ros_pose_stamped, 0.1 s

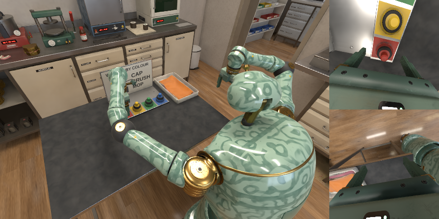R 442 -254 129, 0 0 -100, -100 0 0, 102. L 687 280 58, 0 1 -100, -100 1 0, 98. Base. Camera 0 473 691, 60 -41 -68, -55 -84 2
right_pose: {position: {x: 0.4423, y: -0.2540, z: 0.1295}, orientation: {x: -0.706, y: 0.708, z: -0.001, w: 0.001}}
right_gripper: {position: 0.1019}
left_pose: {position: {x: 0.6866, y: 0.2799, z: 0.0581}, orientation: {x: -0.705, y: 0.709, z: 0.004, w: 0.004}}
left_gripper: {position: 0.0983}
base: {forward: 0.0000, left: 0.0000, turn_left: 0.000}

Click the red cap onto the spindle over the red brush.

right_pose: {position: {x: 0.4426, y: -0.2536, z: 0.1297}, orientation: {x: -0.706, y: 0.708, z: -0.001, w: 0.001}}
right_gripper: {position: 0.1097}
left_pose: {position: {x: 0.6864, y: 0.2795, z: 0.0573}, orientation: {x: -0.705, y: 0.709, z: 0.004, w: 0.004}}
left_gripper: {position: 0.1100}
